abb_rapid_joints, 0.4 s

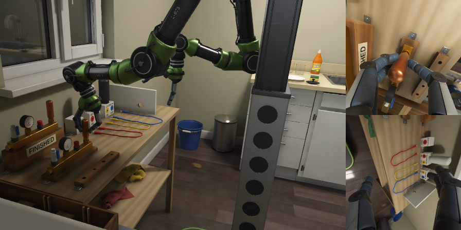R joints -30 -24 132 2 -111 31, 351 -107 1048, 61 0 -79, 79 0 61, 126, tips 0 -75 146, 12 74 147, -12 74 147. L joints -9 24 58 12 -109 23, 570 127 913, 19 3 -98, -96 -21 -19, 16, tips 0 16 143, 12 -17 146, -12 -17 145. Torso joints 813. Base. Camera -87 1045 1377, 28 -90 -34, -95 -32 5
T_ROB_R: MoveAbsJ [-30.5,-23.5,132.0,1.7,-110.6,30.9], vmax, fine, tool0;
T_ROB_R: g_MoveTo 126.1;
T_ROB_R: Set_thumb [0.0,-74.9,145.6];
T_ROB_R: Set_index [11.5,73.7,146.7];
T_ROB_R: Set_middle [-11.5,73.7,146.7];
T_ROB_L: MoveAbsJ [-9.3,24.2,58.2,11.8,-109.1,22.7], vmax, fine, tool0;
T_ROB_L: g_MoveTo 15.9;
T_ROB_L: Set_thumb [0.0,15.7,143.4];
T_ROB_L: Set_index [11.5,-17.2,145.7];
T_ROB_L: Set_middle [-11.5,-17.3,145.2];
Set_torso [812.7];
Set_base [0.0,0.0,0.0];

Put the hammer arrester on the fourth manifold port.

T_ROB_R: MoveAbsJ [-30.3,-23.4,131.9,1.7,-110.7,30.8], vmax, fine, tool0;
T_ROB_R: Set_index [11.5,73.6,146.8];
T_ROB_R: Set_middle [-11.5,73.6,146.8];
T_ROB_L: MoveAbsJ [-12.3,24.5,57.0,-17.5,-105.8,-37.7], vmax, fine, tool0;
T_ROB_L: g_MoveTo 1.4;
T_ROB_L: Set_thumb [0.0,-12.1,128.7];
T_ROB_L: Set_index [11.5,9.7,132.8];
T_ROB_L: Set_middle [-11.5,8.6,133.2];
